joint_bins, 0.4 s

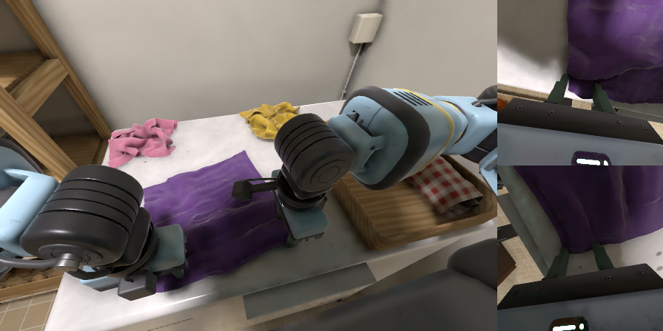R joints 118 41 -86 134 89 -93 5, 358 -138 14, 0 0 -100, 100 -2 0, 44. L joints 131 31 -99 134 -87 81 -78, 336 94 13, 0 1 -100, -1 -100 -1, 44. Torso joints 340. Base. Camera 212 -21 389, 65 -18 -74, -26 -96 0

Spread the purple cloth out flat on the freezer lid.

140 129 143 127 150 121 124 108 140 131 143 128 149 136 135 109 128 128 128 128
